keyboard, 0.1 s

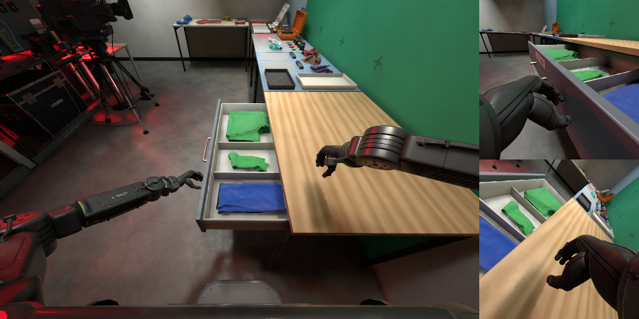R 262 395 314, 0 100 -3, 0 3 100, 31, tips 13 18 104, 18 61 105, 4 61 105, -11 61 102, -23 63 92. L -169 604 400, 70 71 1, -9 10 -99, 29, tips 13 -18 105, 17 -59 105, 3 -61 105, -11 -61 102, -23 -63 91. Base. Head 0 48. Camera 672, 0 74 67, 100 0 0

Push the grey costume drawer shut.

L> d8 z2
